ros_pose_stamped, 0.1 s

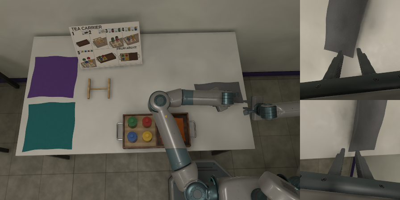R 547 -151 92, 42 1 -91, 91 2 42, 30. L 576 63 97, 29 4 -96, -87 -40 -28, 41. Base. Camera 141 436 1417, 32 0 -95, -1 -100 0
right_pose: {position: {x: 0.5468, y: -0.1509, z: 0.0924}, orientation: {x: 0.683, y: 0.698, z: 0.155, w: 0.151}}
right_gripper: {position: 0.0305}
left_pose: {position: {x: 0.5764, y: 0.0634, z: 0.0972}, orientation: {x: -0.831, y: 0.537, z: -0.110, w: 0.096}}
left_gripper: {position: 0.0406}
base: {forward: 0.0000, left: 0.0000, turn_left: 0.000}

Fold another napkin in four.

right_pose: {position: {x: 0.5468, y: -0.1507, z: 0.0925}, orientation: {x: 0.683, y: 0.698, z: 0.155, w: 0.150}}
left_pose: {position: {x: 0.5940, y: 0.0498, z: 0.0984}, orientation: {x: -0.881, y: 0.458, z: -0.092, w: 0.070}}
left_gripper: {position: 0.0446}
base: {forward: 0.0000, left: 0.0000, turn_left: -0.001}
